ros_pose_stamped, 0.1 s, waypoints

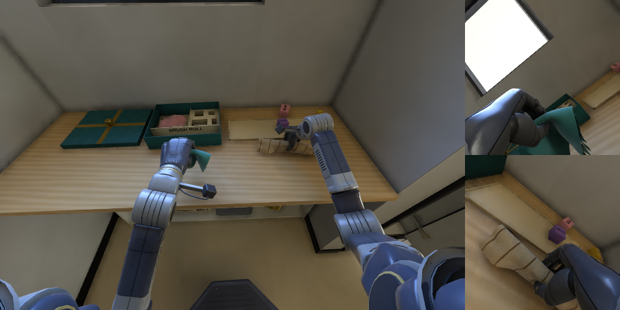R 635 -275 874, 0 0 -100, 100 -5 0, 11, tips 16 35 123, 21 61 125, 4 62 124, -12 58 122, -28 61 109. L 495 108 1009, 67 -5 -74, -74 6 -67, 0, tips 15 -41 123, 21 -57 125, 4 -55 125, -13 -53 122, -28 -53 109. Base. Camera 112 -5 1415, 67 -4 -74, -5 -100 0
right_pose: {position: {x: 0.6351, y: -0.2753, z: 0.8737}, orientation: {x: 0.724, y: 0.690, z: -0.001, w: 0.001}}
right_gripper: {position: 0.0109}
right_thumb: {thumb_x: 0.0160, thumb_y: 0.0355, thumb_z: 0.1229}
right_index: {index_x: 0.0214, index_y: 0.0607, index_z: 0.1253}
right_middle: {middle_x: 0.0041, middle_y: 0.0620, middle_z: 0.1241}
right_ring: {ring_x: -0.0124, ring_y: 0.0585, ring_z: 0.1217}
right_little: {little_x: -0.0279, little_y: 0.0609, little_z: 0.1094}
left_pose: {position: {x: 0.4951, y: 0.1076, z: 1.0092}, orientation: {x: -0.634, y: 0.685, z: -0.262, w: 0.245}}
left_gripper: {position: 0.0000}
left_thumb: {thumb_x: 0.0153, thumb_y: -0.0411, thumb_z: 0.1231}
left_index: {index_x: 0.0212, index_y: -0.0569, index_z: 0.1246}
left_middle: {middle_x: 0.0036, middle_y: -0.0552, middle_z: 0.1254}
left_ring: {ring_x: -0.0127, ring_y: -0.0525, ring_z: 0.1222}
left_little: {little_x: -0.0280, little_y: -0.0530, little_z: 0.1094}
base: {forward: 0.0000, left: 0.0000, turn_left: 0.000}

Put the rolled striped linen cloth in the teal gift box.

right_pose: {position: {x: 0.6270, y: -0.2728, z: 0.9068}, orientation: {x: 0.727, y: 0.687, z: 0.000, w: 0.002}}
right_gripper: {position: 0.0000}
right_thumb: {thumb_x: 0.0160, thumb_y: 0.0425, thumb_z: 0.1209}
right_index: {index_x: 0.0211, index_y: 0.0555, index_z: 0.1239}
right_middle: {middle_x: 0.0040, middle_y: 0.0620, middle_z: 0.1242}
right_ring: {ring_x: -0.0124, ring_y: 0.0567, ring_z: 0.1217}
right_little: {little_x: -0.0275, little_y: 0.0597, little_z: 0.1092}
left_thumb: {thumb_x: 0.0174, thumb_y: -0.0580, thumb_z: 0.1161}
left_index: {index_x: 0.0206, index_y: -0.0479, index_z: 0.1210}
left_middle: {middle_x: 0.0041, middle_y: -0.0489, middle_z: 0.1226}
left_ring: {ring_x: -0.0126, ring_y: -0.0517, ring_z: 0.1220}
left_little: {little_x: -0.0279, little_y: -0.0530, little_z: 0.1094}
base: {forward: 0.0004, left: 0.0007, turn_left: 0.000}
